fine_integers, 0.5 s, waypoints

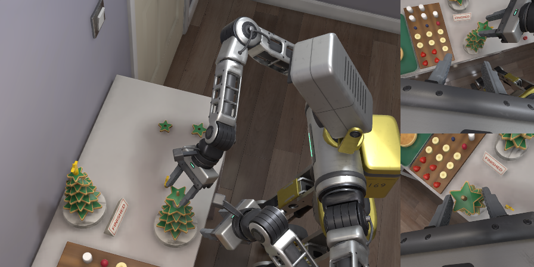R 460 107 217, 47 32 -82, 56 -83 0, 55. L 375 258 359, 43 -38 -82, -66 -75 0, 55. Base. Camera 483 806 1564, -5 -55 -84, -100 0 6
45982,10701,21712,-27156,-8325,-8522,5494,37510,25819,35856,26254,-9895,8329,5528,0,0,0

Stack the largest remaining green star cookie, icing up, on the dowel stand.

45980,10730,18289,-27145,-8333,-8529,5385,37521,25821,35822,26254,-9895,8328,5528,-7,-1,-1
